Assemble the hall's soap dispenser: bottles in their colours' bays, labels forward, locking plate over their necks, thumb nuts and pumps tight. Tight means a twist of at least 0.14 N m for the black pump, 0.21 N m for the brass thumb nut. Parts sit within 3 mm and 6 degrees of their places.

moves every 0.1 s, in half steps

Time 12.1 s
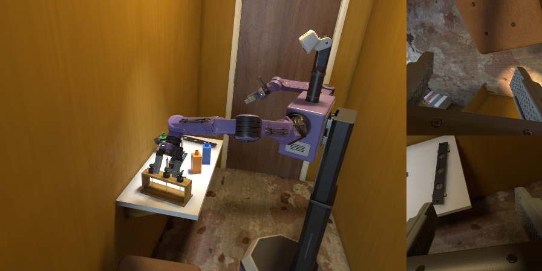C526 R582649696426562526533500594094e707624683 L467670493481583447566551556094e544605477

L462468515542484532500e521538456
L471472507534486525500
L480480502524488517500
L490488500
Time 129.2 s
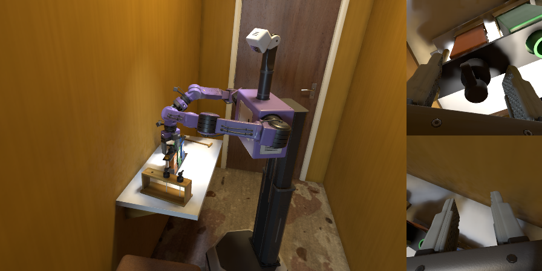C526 R453658633426561472465500593040e556643701 L464693585501600500568499573074e511619517

L500498500500398500500
L500498500500440500500
L500500500500478500460
L500500500500496500460
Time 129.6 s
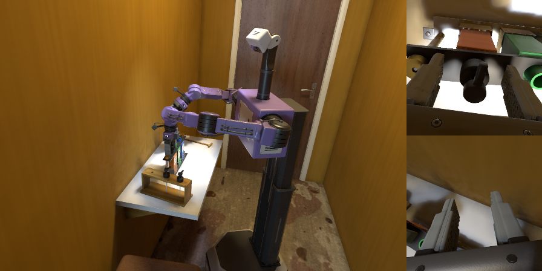C526 R453658633426561472465500593040e556643701 L464693585501600501529499596056e511619517

L500500500500500500460
L500500500500500500466
hold
hold
L500500498500524500500
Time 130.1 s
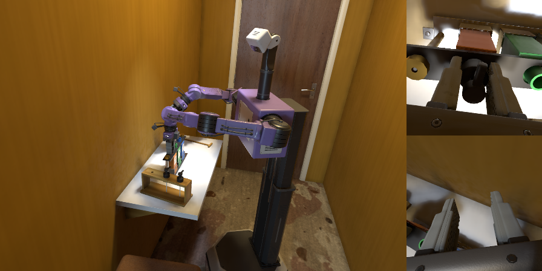C526 R453658633426561472465500593040e556643701 L464693585501600501528499596032e511619517

L500500498500566500500
L500500498500602500500
L500500498500620500500
L500500498498624500500
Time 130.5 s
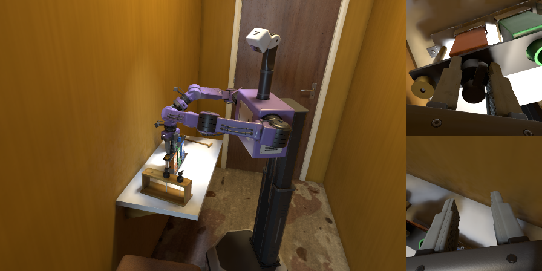C526 R453658633426561472465501593040e556643701 L464693585501600501573499568032e511619517

L500500498498624502500
L502500498498624500500
L502500498498624500500
L500500498500624500500
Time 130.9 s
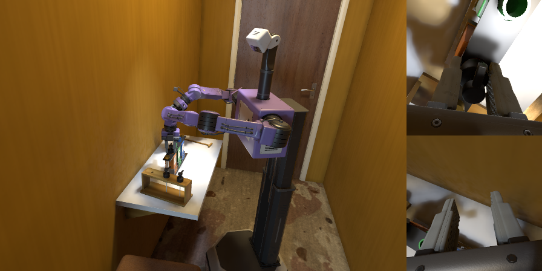C526 R453658633426561472465501593040e556643701 L464693585501600500600499496032e511618518

L500500498500624500500
L500500498500624500500
L498500498500624500500
L498500498500624500500
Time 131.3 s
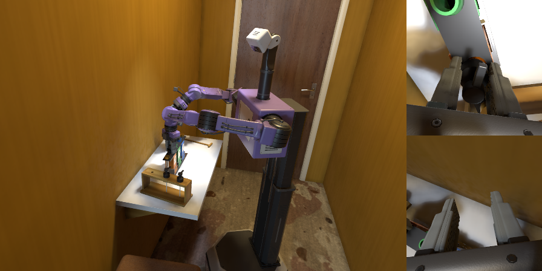C526 R453658633426561472464500593040e556643701 L465693585500600500567500426032e511617518

L498500498500622500500
L496500499498612500500
L496500499498596500500
L496500499498582500500
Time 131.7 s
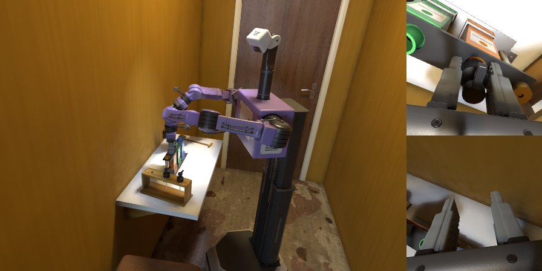C526 R453658633426561472464500593040e556643701 L465693585500600500503500400032e511617518

L496500499498574500500
L494500499498558502500
L496500499500536502500
hold
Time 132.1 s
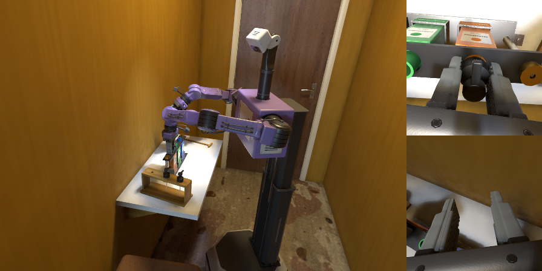C526 R453658633426561472465500593040e556643701 L464693585500600500466500406032e511616518

L500500498500504500500
hold
hold
L500500498498500500540
L500500498498500500540
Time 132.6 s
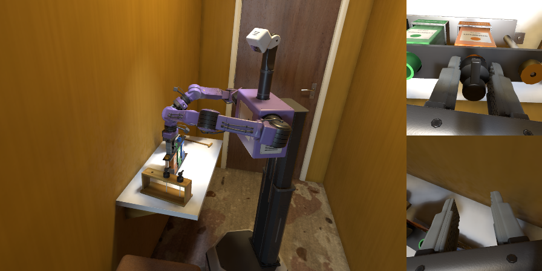C526 R453658633426561472465500593040e556643701 L464693585499600500465500406049e511616518

L500500500500502500525
hold
L502500500500482500500
L502500500500448498500
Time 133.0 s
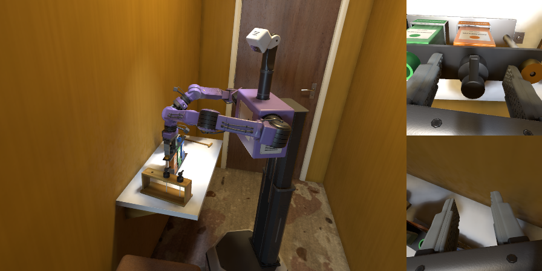C526 R453658633426561472465500593040e556643701 L464693585499600500467500406074e511616518

L502500500500438498500
L502500500500456498500
L502500500500482500460
L500498500500496500460
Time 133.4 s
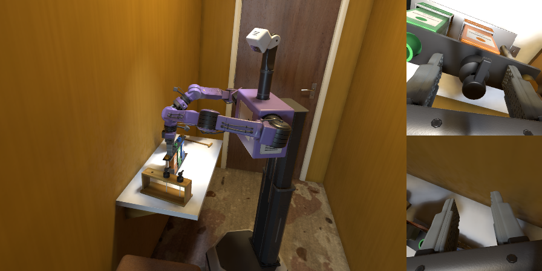C526 R453658633426561472465500593040e556643701 L465693585500600499495499400060e511617519

L500498500500500500460
L500500500500502500466
hold
hold
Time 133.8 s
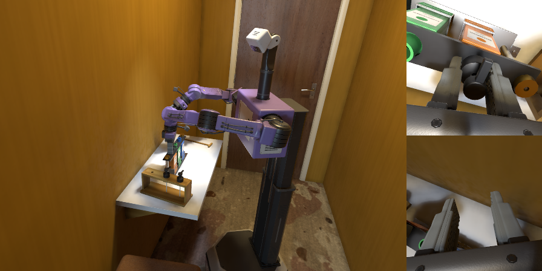C526 R453658633426561472465500593040e556643701 L464693585500600499495499400032e511617519

L500500498500508500500
L500500498500524500500
L500500498500538500500
L502500498500548500500
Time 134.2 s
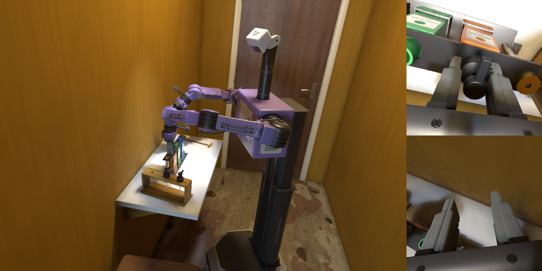C526 R453658633426561472465501593040e556643701 L464693585500600500484500401032e511617518

L502500498500542500500
hold
hold
hold
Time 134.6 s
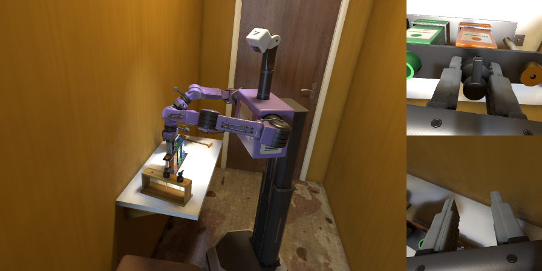C526 R453658633426561472465501593040e556643701 L465693585500600500467500406032e511617518

hold
R508500517500498500500 L500500498498502500524
R515500538 L500498498
R525500566 L500488500
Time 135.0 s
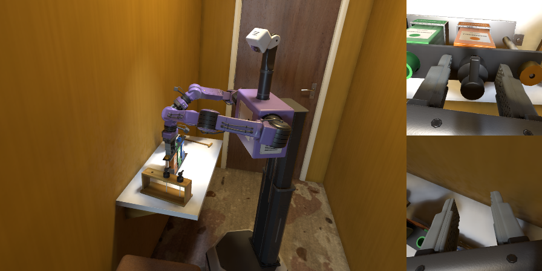C526 R454658635427561471464500593040e560646700 L464693584500600499467500406056e511617519

R533500585502498500500 L502474502
R533500581 L502454500500498500500
R525500564 L501438496500492500500
R514500536 L499432488500476500500
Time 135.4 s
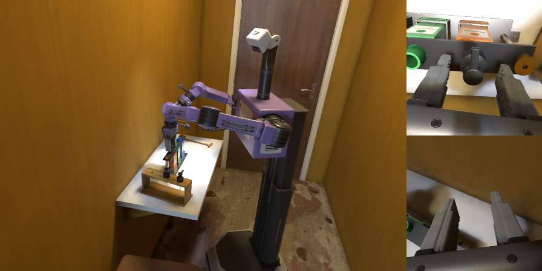C526 R459658650427561471463500593040e572654697 L465686584500600499468499405056e512612518

L500438480500454500500
L499454467500422500500
L499468457502396500500
L500476453502384500500
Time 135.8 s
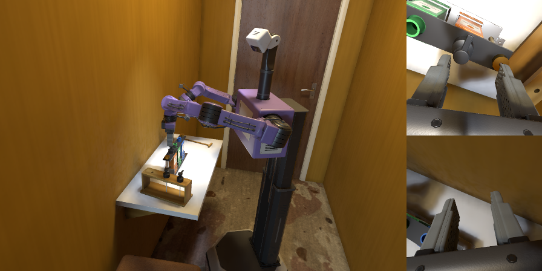C526 R460658652427562471463500593040e573655696 L464676579500600499511499401056e513607512

L502480452500384500500
L500482453500384498500
L500486453500384498500
L499490451500384500500e507486459
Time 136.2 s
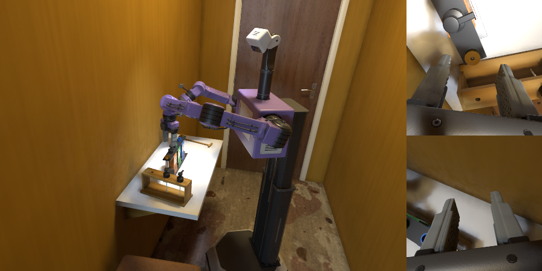C526 R460658651427562471463500593040e573655696 L464673571501600500575500434056e513605504

L499494451500384500500
L499496449500384500500
L499498449500384500500
L499500449500382500500
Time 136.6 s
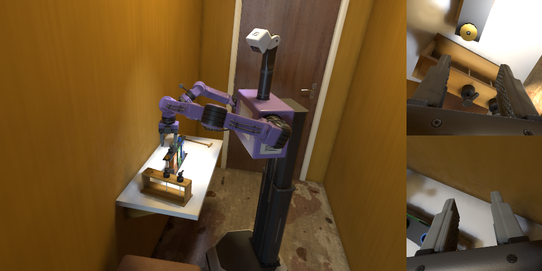C526 R460658651427562471463500593040e573655696 L464672561500600500600500502056e515603496

L499500449500382500500
L499500449500382498500
L499502451500384498500
L499506451500384500500
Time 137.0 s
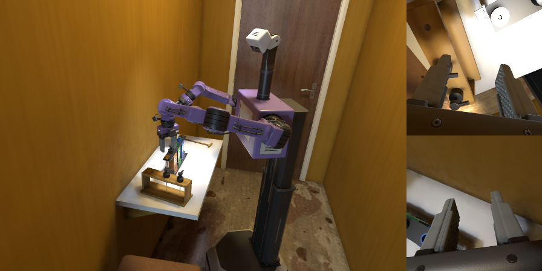C526 R460658651427562471463500593040e573655696 L464672552500600501571499570056e517603488

L502512452500384500500
L500518453500380500500
L500524453500376500500
L500528455500378500500
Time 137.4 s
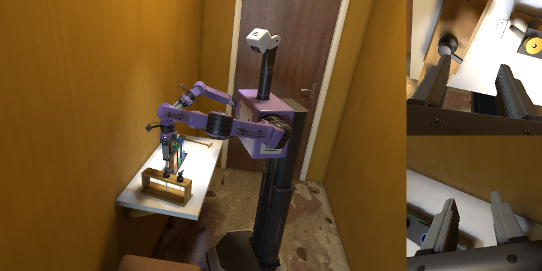C526 R460658651427562471463500593040e573655696 L464675543499600501503499600056e519605481

L500528455500382500500
L499524459500390500500
L500522463500400498500
L500516471500422498500
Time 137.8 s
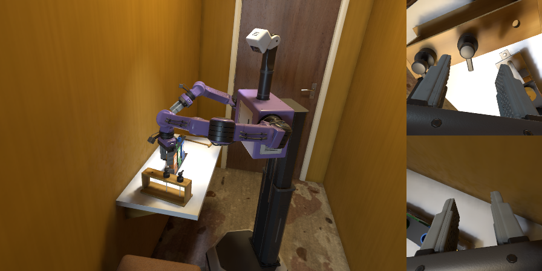C526 R460658651427562471463500593040e573655696 L464680536499600501437499578056e521609475

L500512480500448500500
L500506490498472500500
hold
hold
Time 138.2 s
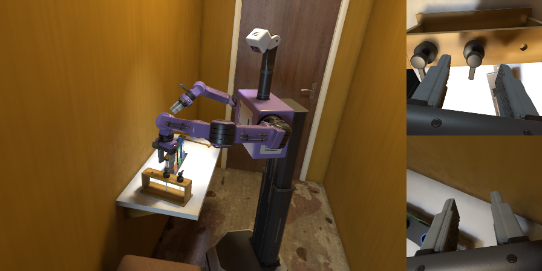C526 R460658651427562471463500593040e573655696 L464682533499600500420499560056e521610474

hold
R500502484502488498516 L503494485497508505500
R502506463503474493500 L509488465492516510500
R505512431508452488500 L516478433484528520500
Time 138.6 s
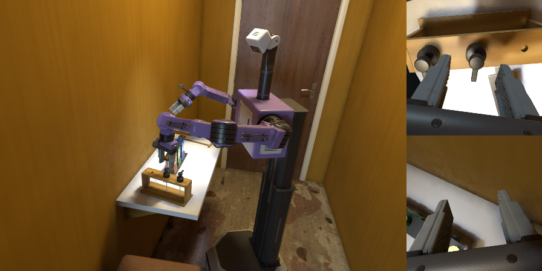C526 R460659649430563466457500590056e571654697 L465681531497600498423499563056e523608472

R508518406511434485500 L522470405478538530500
R511522383517414484500 L525460382471548537500
R515524367519402483500 L529456373468554540500
R517524367523400485500 L529454373470554542500
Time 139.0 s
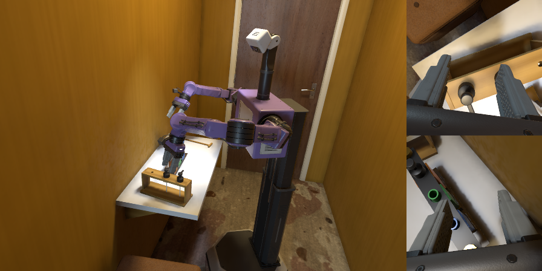C526 R462663629460573445419499558056e555639702 L469674511473595486444497583056e538602457

R515524376524402488500 L528456379475552545500
R512522380525402494500e347322432 L527456381482552547500
R512524378526400498500e346360399 L529454383486552548500
R512524372527396502500 L530454389488552548500
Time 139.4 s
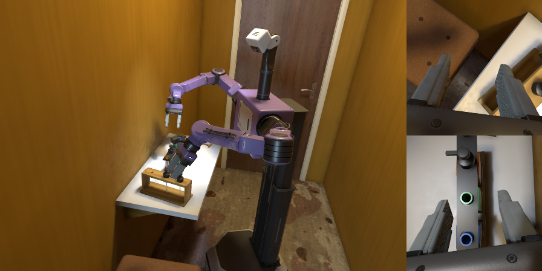C526 R464667607499584446400499499056e527607691 L475666489442581489476497597056e568610440

R512526370526394504500 L529456399490548545500
R509524377525396509500 L521466419492538537500
R505524384522400514500 L514476442494526526500
R501524385518400518500 L508486470
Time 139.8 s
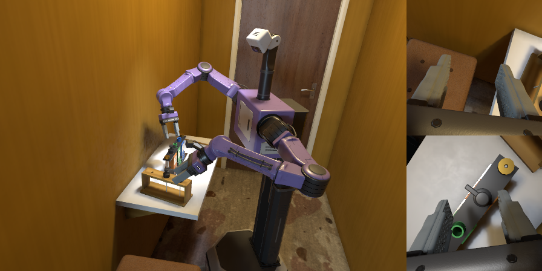C526 R466672584524592470422500438056e504597663 L479659473423564502503500600056e597634438

R498526384515398523500 L503494487499504506500
R496524382512398526500
R494524382510402526500
R492522381504400528500e490508357 L502500500500500500500
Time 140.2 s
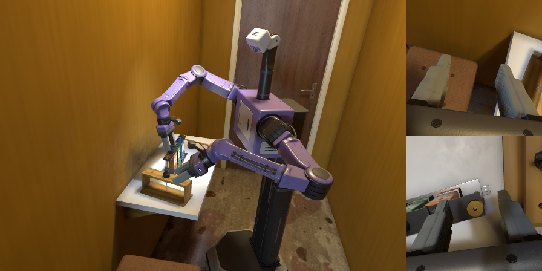C526 R466676563522597494475499403056e496597635 L480658472421562503504500600056e600637439

R491522377500398529500
R490520383496404530500
R490518394494414526500
R490514418494434520500
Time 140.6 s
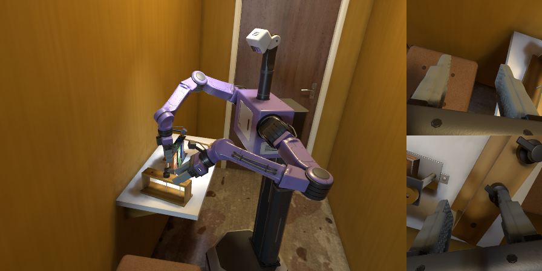C526 R465680541506600502536499407056e497600612 L480658472421562503505500600056e600637439

R491510443495454513500
R493504469496474509500
hold
hold
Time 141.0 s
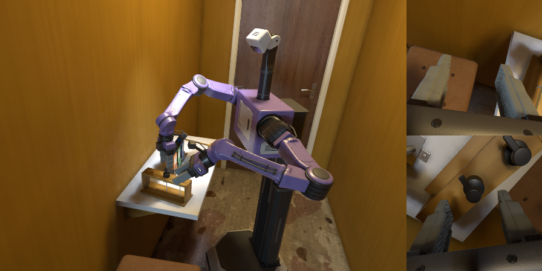C526 R464681533500600500555500417056e498603606 L480658472421562503505500600056e600637439

hold
hold
R498510500
R498524500
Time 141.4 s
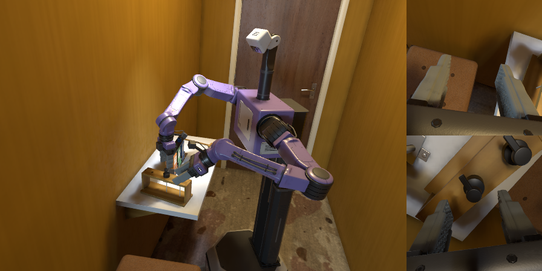C526 R464682533500600500555500417056e498603606 L480658472421562503505500600056e600637439

R500546502
R500560502
R500566502
R498560500
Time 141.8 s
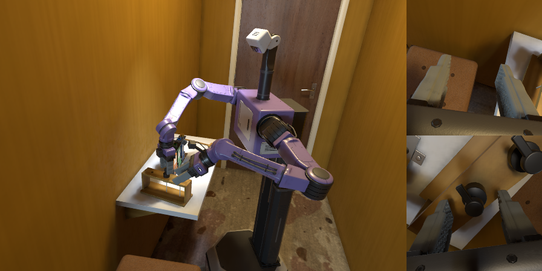C526 R464692533500600500555500417056e497608605 L480658472421562503505500600056e600637439

R498544500
R500528500
hold
hold
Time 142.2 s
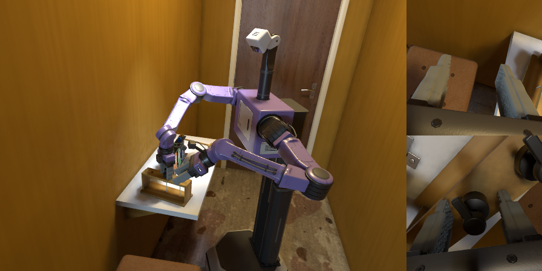C526 R464698533500600500555500417056e496612604 L480658472421562503505500600056e600637439

R500500500
R500500500500500500460
R500500500500500500460
R500500500500500500460
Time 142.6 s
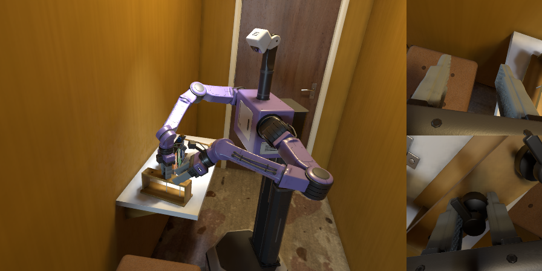C526 R464698533500600500555500417032e496612604 L480658472421562503505500600056e600637439

R500500500500500500490
R500500500500500500490
R500500500500500500490
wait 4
R500488502
R500474502
R500448500
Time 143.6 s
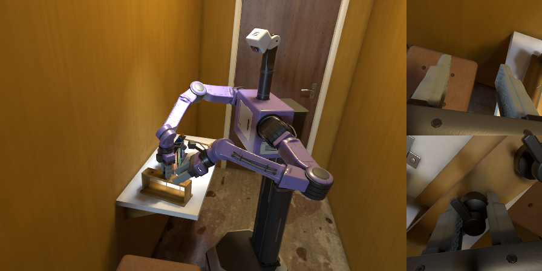C526 R464696533499600500555500417032e496611605 L480658472421562503505500600056e600637439

R500430500e510456506
R500412500
R500404502
R500402502
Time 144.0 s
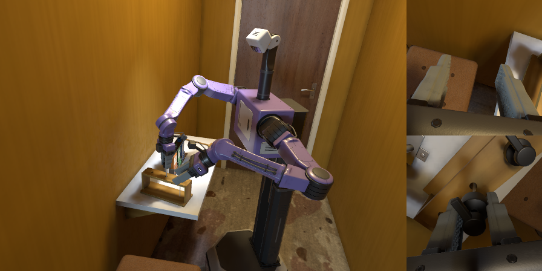C526 R464681533499600500555500416032e498602606 L480658472421562503505500600056e600637439

R501406506500502498500
R503410524500512498500
R504414546500522500500
R505420575502538500500
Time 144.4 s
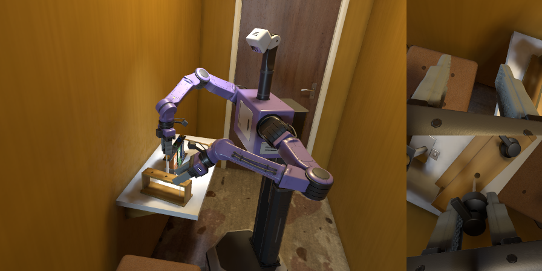C526 R464664537500600500550500413032e500593612 L480658472421562503505500600056e600637439

R508428601502548500500e518438590
R509444621502558498500e522442608
R511458631500562498500e526452617
R511476639500564498500e530466622
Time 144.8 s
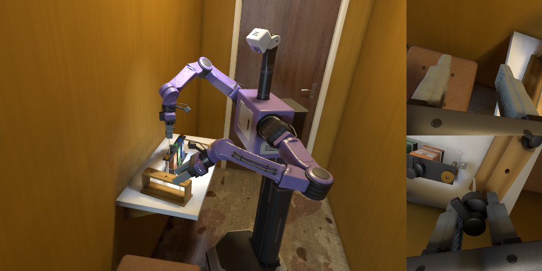C526 R465653557499600499518500402032e504583631 L480658472421562504505500600056e600637439

R512492643502564498500
R511504641502562498500
R512514635502558500500
R510526629502556500500
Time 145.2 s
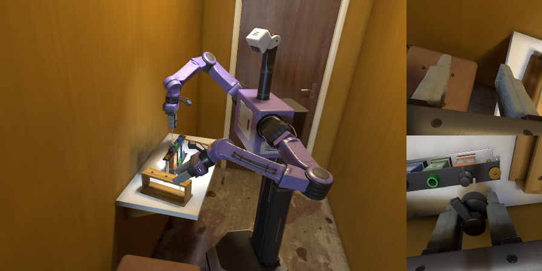C526 R467653582500600499479499402032e510580653 L480658472421562504505500600056e600637439

R511536623502556500500
R508542601502546498500
R505546575502534498500
R501540543502520500500
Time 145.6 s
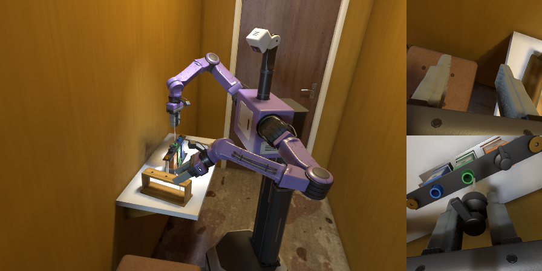C526 R468659601500600499452499413032e516584668 L480658472421562503505500600056e600637439

R500532520
hold
hold
R502502500
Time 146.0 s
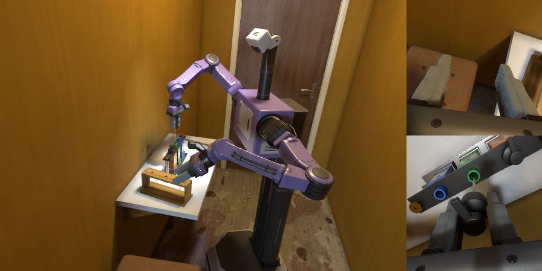C526 R468663604500600500448500415032e516585669 L480658472421562503505500600056e600637439

hold
R500500500
R500500500
R500508500
